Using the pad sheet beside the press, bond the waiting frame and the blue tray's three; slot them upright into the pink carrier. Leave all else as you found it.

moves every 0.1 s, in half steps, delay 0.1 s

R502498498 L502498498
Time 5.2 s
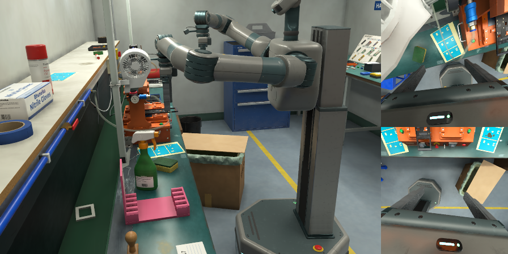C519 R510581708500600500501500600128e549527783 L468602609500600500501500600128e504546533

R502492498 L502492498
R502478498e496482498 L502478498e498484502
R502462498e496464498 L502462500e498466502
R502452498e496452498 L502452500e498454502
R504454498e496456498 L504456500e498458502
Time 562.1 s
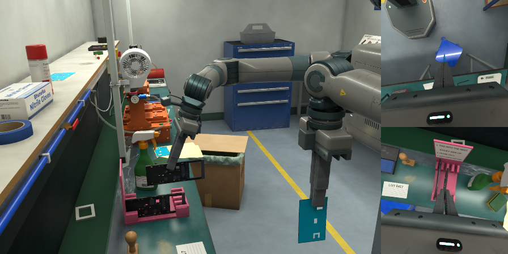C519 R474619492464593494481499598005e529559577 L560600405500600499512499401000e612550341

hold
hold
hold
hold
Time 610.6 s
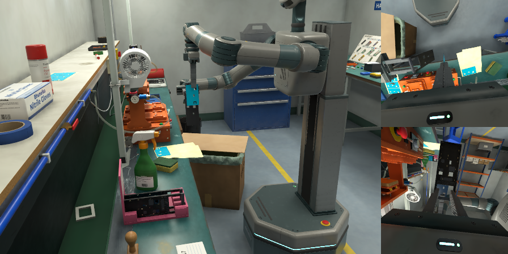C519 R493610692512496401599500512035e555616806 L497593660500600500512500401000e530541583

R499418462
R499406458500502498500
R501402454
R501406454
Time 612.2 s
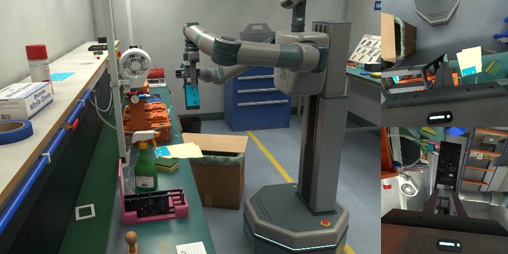C519 R493582669511496401599499511035e540607798 L497593660500600500512500401000e530541583

hold
hold
L504498498500498500512
L504498496
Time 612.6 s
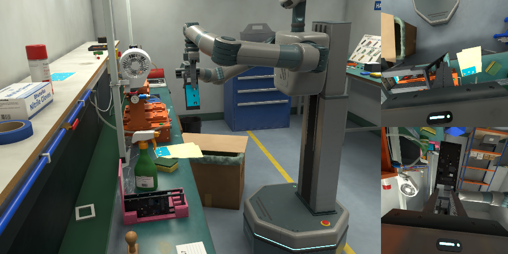C519 R493582668511496401599499511035e539606798 L497593660500600500512500401001e530541583

L504498496
hold
hold
L502492500
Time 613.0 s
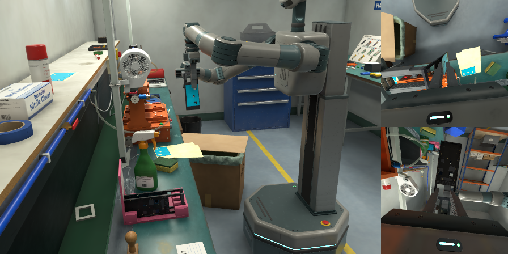C519 R493582668511496401599499511035e539606798 L497593659500600499513499401012e530541583

L502486502
L502482504
R504498498 L502480506
L500476506
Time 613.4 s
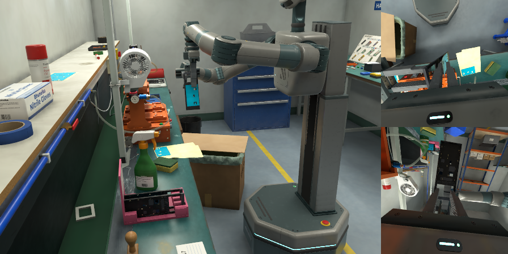C519 R493582668511496401599499511035e539606798 L497591659500600499513499401012e530540583

L500472504
L500468504e502476506
L502470502e504468506
Re496496498 L502476500
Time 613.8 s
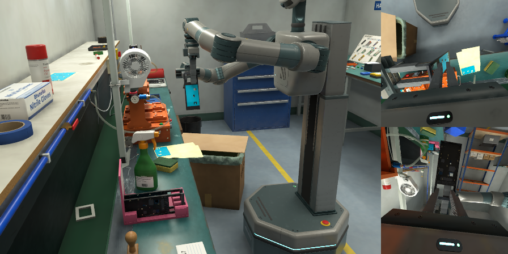C519 R493582668511496401599499511035e539606798 L496587660500600500513500401012e530538584

L502486500
hold
hold
hold
hold
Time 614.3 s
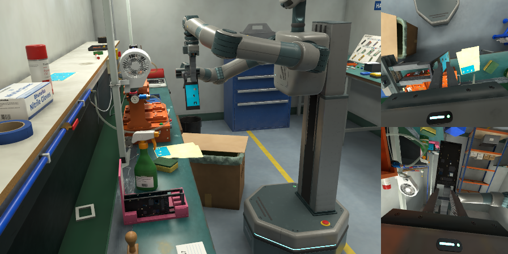C519 R493582668511496401599499511035e539606798 L496585661500600500513500401012e530534585

hold
hold
R502498498
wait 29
L506496478
L509492453500500500503
L514490417502494500500
R504498498 L517492391502482500496
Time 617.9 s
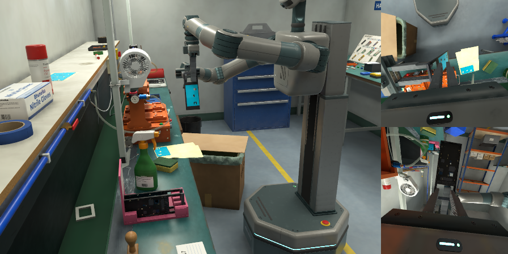C519 R493582668511496401599499511035e539606798 L497585658500600499513499401013e531534582

R510502505507494508500 L520504378500454500500e549508400
R517504515513488517500 L520518380500426500500e552510404
R524506526520482527500 L519532390500400500500e552512412
R526508534524480532500 L515540401500386500491e551518418
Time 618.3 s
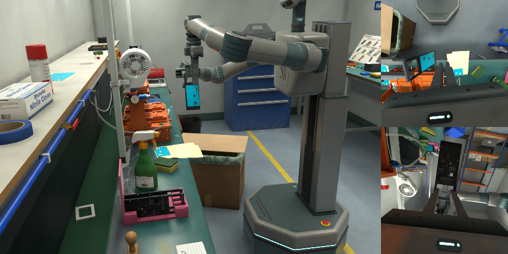C519 R494582669513499401599502513035e538604798 L499585641500600500532500405009e538535567

R529508536529478536500 L514544409502378500500e549520427
R529510538529476538500 L509546419504376502500e548522433
R531510538529476538500 L502546434510376503500e546526439
R529512538529476538500 L491546453515376507500e542530445
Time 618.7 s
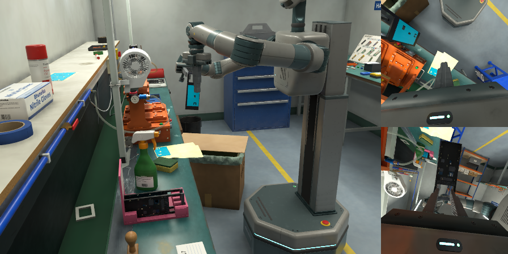C519 R498584674523516404595517526035e536596801 L501592626499600501583501444000e547538554

R527512538529476536500 L480546471521378513500e537534453
R525512536529476536500 L473544486523378516500e531532462
R522514535530476536500 L466544498525380520500e526534468
R520516531531476538500 L460542505528380522500e520534475
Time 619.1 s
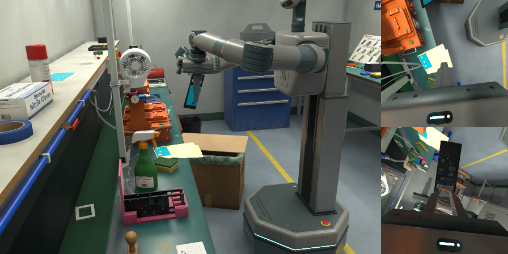C519 R502586680530536412586531541035e533588802 L498600619491599507599509508000e553543546

R518518527529476538500 L457542509530380524500
R516520523529476538500 L457540509530380526500
R511522519529476536500 L457542511530380526500
R509522515529476536500 L457540509530382526500
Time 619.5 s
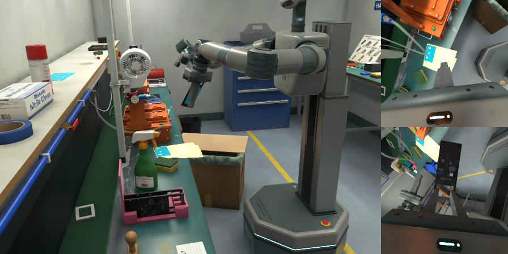C519 R505589684531556423572539557035e530581802 L491607620472595510571514569000e556548542

R507526512529476536500 L460538507530388526500
R504526506529478538500e479478479 L464534504526398524500e470540528
R502530502529478538500e472464466 L472526504521418521500
R498530498529478538500 L480518501515440515500
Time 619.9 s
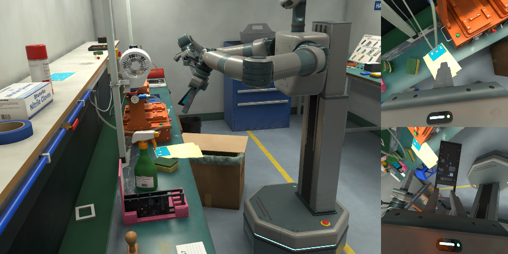C519 R506593686527573437555542572035e526575798 L484614621455590501515507599000e553555545

R493530492529476536500 L488510503511464509500
R493532488529476536500 L496504500
R491534487530476536500
R489534485529476538500
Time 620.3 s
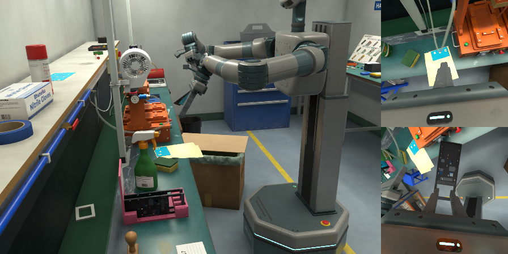C519 R505599686518586453537539584035e522570792 L481616622450587494488500599000e550558548

R489534483529476538500
R487534481529478538500
R485534481529478538500
R483534479529476538500
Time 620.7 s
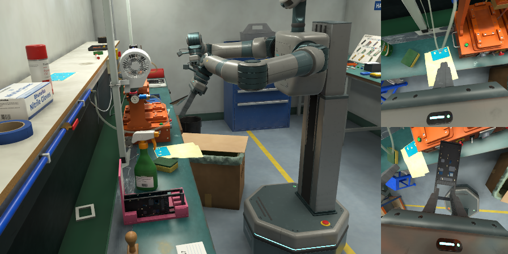C519 R503605683504595469518530594035e517566783 L481616622450587494488499599000e550558548

R479534479529476538500
R472534478529476538500
R460534477527478536500
R448536473526478534500
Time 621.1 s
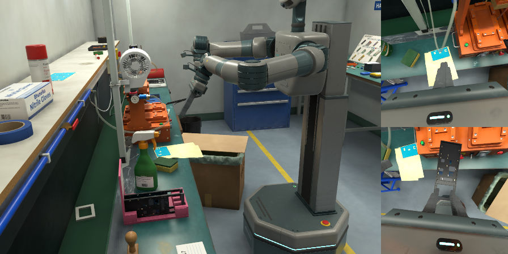C519 R499610680487598484500516599035e513563773 L481616622450587494488499599000e550558548

R430534473522482529500
R416530474515486521500
R406524476509492513500
R402520481e494504468
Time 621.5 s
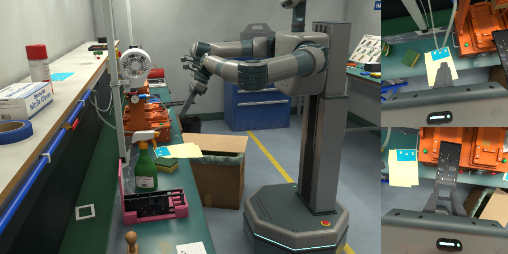C519 R489616675473596494488502599035e510562763 L481616622450587494488499599000e550558548

R400518481e494502468
R403516483
R413514484
R429512487
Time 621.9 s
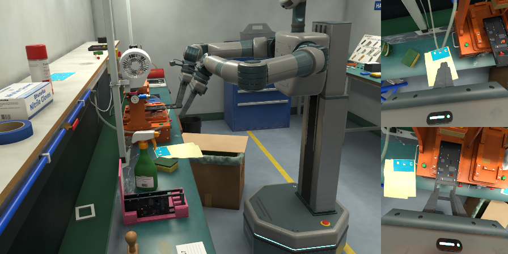C519 R473620672470595496486500599035e509563758 L481616622450587494488499599000e550558548

R455508493
hold
hold
hold
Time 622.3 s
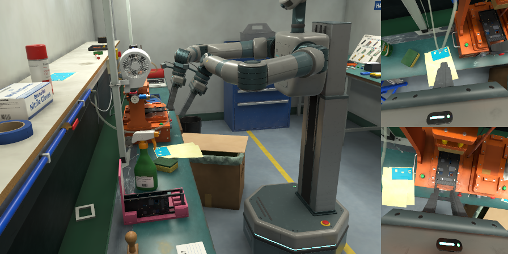C519 R464622670470595496486500599035e508564755 L481616622450587494488499599000e550558548

hold
hold
hold
R500498504 L500498504
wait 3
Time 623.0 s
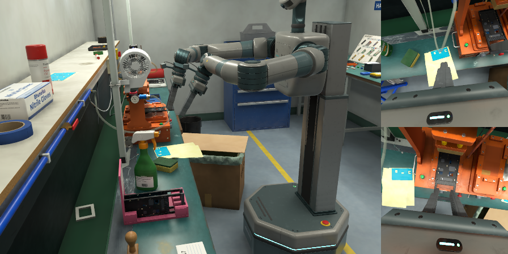C519 R464622670470595496486500599035e508564755 L481616622450587494488499599000e550558548

L502498502
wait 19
R486498497500500498500
R470498494502502496500
R455498489
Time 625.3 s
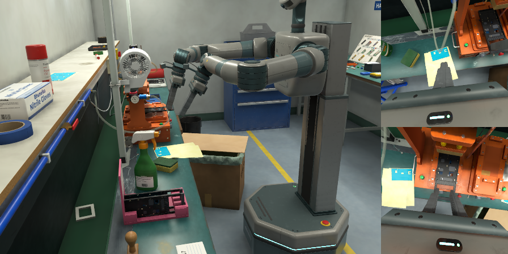C519 R463622670470595496486500599035e508564755 L481616622450587494488499599000e550558548

R449498489502500494500
R453502491502500494500
R461508493502500494500
R474510496502500494500
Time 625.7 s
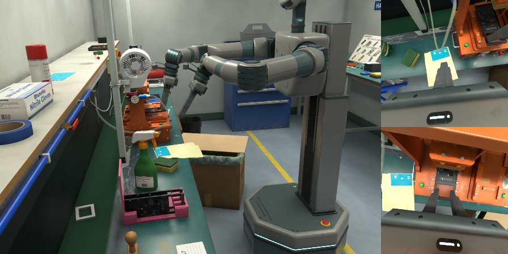C519 R455622668474597497487500599035e508563749 L481616622450587494488499599000e550558548

R482512497
R486508499
R488504501
R492500501500500500500
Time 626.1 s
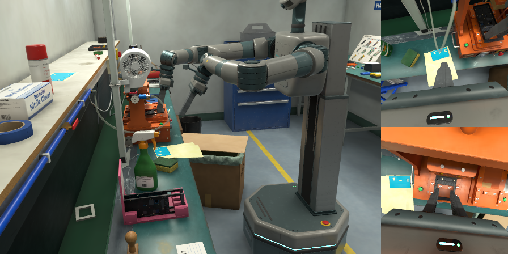C519 R451624668477597498487499599035e507564745 L481616622450587494488499599000e550558548

hold
R500502500500500502500
R500508502498500506500
R500512502499500508500e501502508
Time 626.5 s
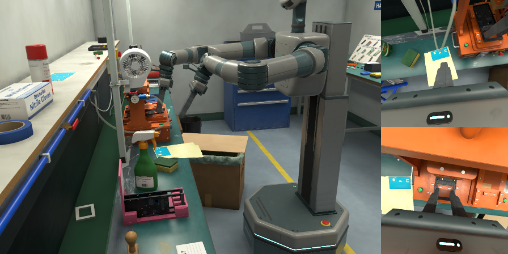C519 R451624668476597498487499599035e507564744 L481616622450587494488499599000e550558548

R500514502499500510500e503506514
R500512502499500508500
R500512502499500508500
hold
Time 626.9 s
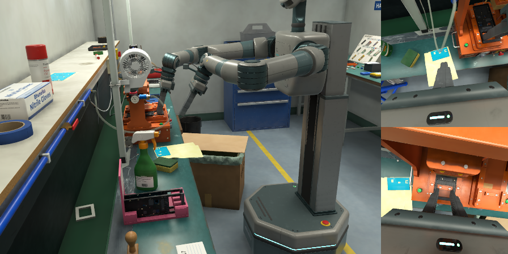C519 R451627667472596497487499599035e507565746 L481616622450587494488499599000e550558548

hold
hold
hold
hold
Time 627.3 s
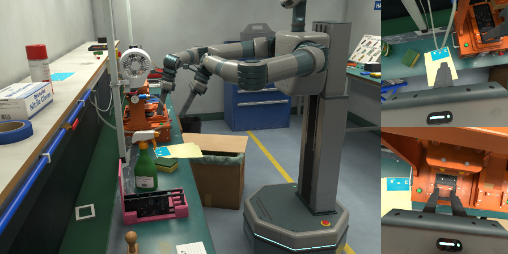C519 R451627667470595497487499599035e508565747 L481616622450587494488499599000e550558548

hold
hold
hold
hold
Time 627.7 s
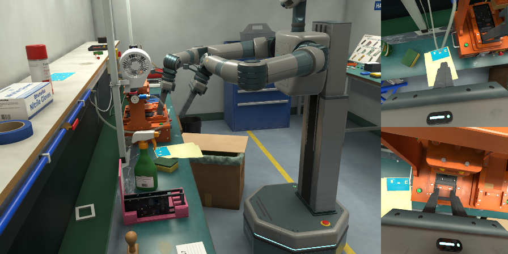C519 R451627667470595497487499599035e508565747 L481616622450587494488499599000e550558548

hold
hold
hold
hold
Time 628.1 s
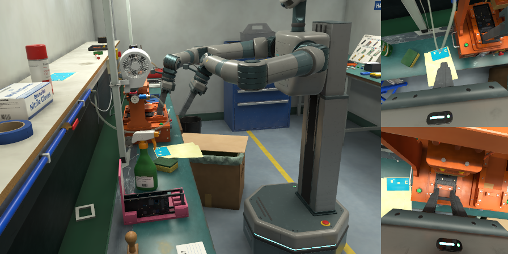C519 R451627667470595497487499599035e508565747 L481616622450587494488499599000e550558548

hold
hold
hold
hold
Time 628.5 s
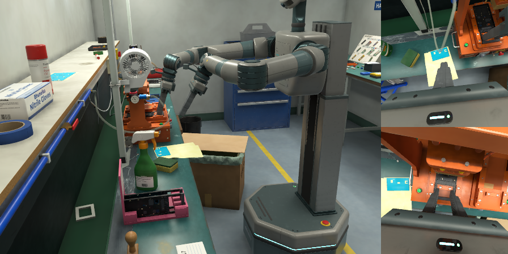C519 R451627667470595497487499599035e508565747 L481616622450587494488499599000e550558548

hold
hold
R502500502500498500490
R502500504500498500490
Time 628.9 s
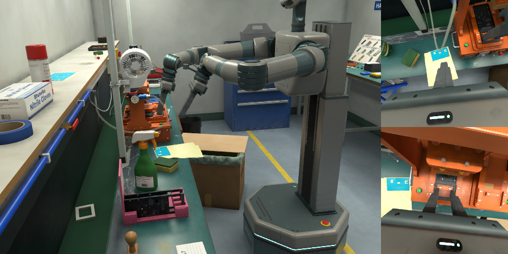C519 R451627667470595497487499599033e508565747 L481616622450587494488499599000e550558548

R504500504500500500495
R504498504
R504488504
R504476502
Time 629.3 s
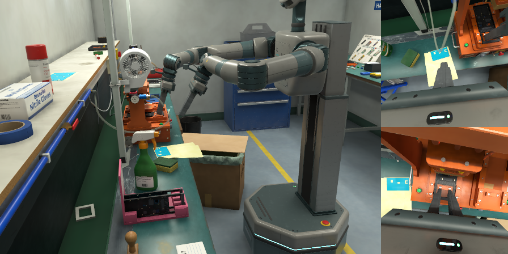C519 R451628668470595497487499599020e508566747 L481616622450587494488499599000e550558548

R504460502
R506452502
R506452502
R504458502
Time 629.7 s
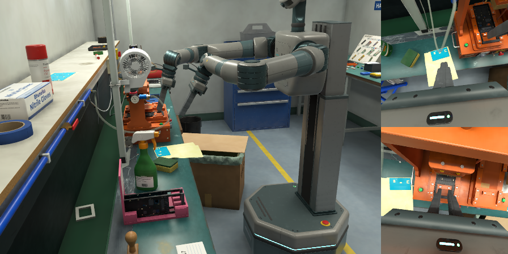C519 R451622668470595497487499599020e507563747 L481616622450587494488499599000e550558548

R504472502
L502498502
R502492502
hold
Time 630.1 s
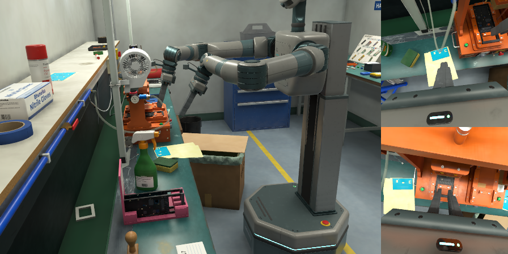C519 R452618668470595497487499599020e507561747 L481616622450587494488499599000e550558548

hold
hold
R499498522498500502497
R497498548498500506494
R494498585499500508500e510502582
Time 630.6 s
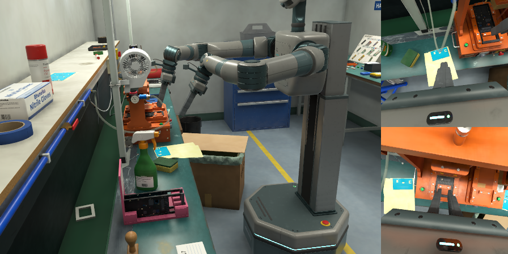C519 R452618668470595497487499599017e507560748 L481616622450587494488499599000e550558548

R490496613499500512496 L500498504
R487496635497500512500 L489500513
R486496645497500514500 L474502526
R486496649497500514500 L451508545498498500500
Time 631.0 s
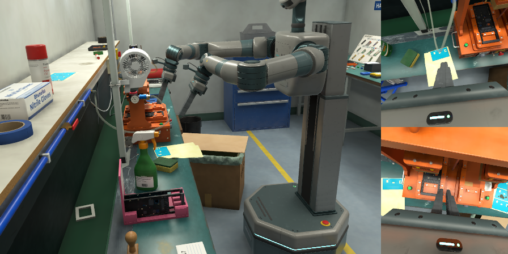C519 R450617684464593496487499599010e510561764 L481616622450587494488499599000e549558549

R486496651499500514496e549508629 L432512561
R486496651499500514500e557504628 L419516574
R486496649499500514495e560502620 L411516580
R487506639497500512500e564510612 L409518582
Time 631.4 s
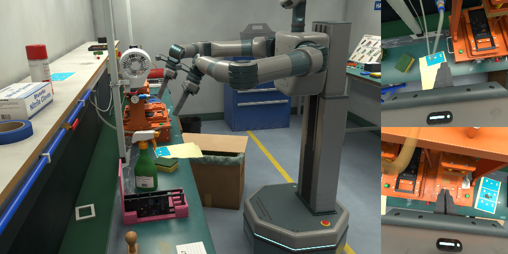C519 R447617707457590495487500599002e518562786 L471618631451587493487500599000e541559559

R486518623497500512500e558516592 L413520578
R486538587 L432530559
R485554551 L457540539
R487560521 L479546517
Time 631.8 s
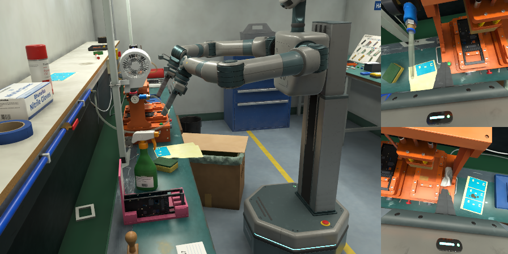C519 R445620728451587493487501599000e527564802 L457622643451587493487500599000e533561574

R490558505 L492546505
R494548500 L498540500
R498538498 L502532500
R502528500 L502528500
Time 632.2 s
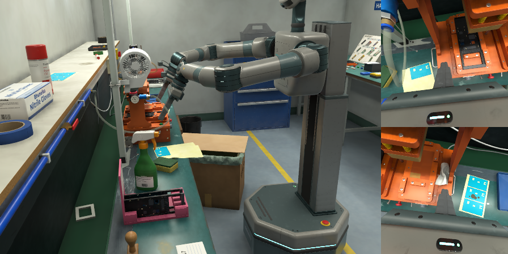C519 R443629731451587493487501599000e528569803 L454629646451587493487500599000e531566577

R502522500 L502522500e498512506
R502516498 L502516498e500506502
hold
R500510498
